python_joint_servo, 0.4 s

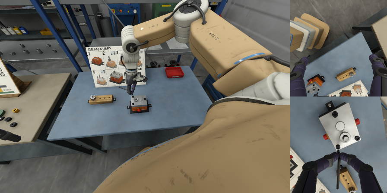R joints 104 22 -117 85 -64 16 31, 447 -206 138, 1 9 -100, -54 84 7, 0, tips 0 -7 145, 0 8 146. L joints 137 23 -123 97 -74 40 7, 399 235 331, 1 0 -100, 87 50 0, 126, tips 0 75 146, 0 -74 147. Torso joints 597. Base. Head -35 52. Camera 79 -43 599, 50 -35 -79, -58 -82 0
right.servo_j([1.817, 0.389, -2.051, 1.492, -1.112, 0.275, 0.548])
right.gripper.move(0.000)
right.move_thumb(0.000, -0.007, 0.145)
right.move_index(0.000, 0.008, 0.146)
left.servo_j([2.396, 0.396, -2.138, 1.685, -1.292, 0.705, 0.121])
left.gripper.move(0.126)
left.move_thumb(0.000, 0.075, 0.146)
left.move_index(0.000, -0.074, 0.147)
torso.move(0.597)
base.move(0.000, 0.000, 0.000)
head.move(-0.617, 0.911)

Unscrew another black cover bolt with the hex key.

right.servo_j([1.791, 0.501, -2.029, 1.646, -1.028, 0.123, 0.581])
right.move_thumb(0.000, 0.016, 0.132)
right.move_index(0.000, -0.028, 0.121)
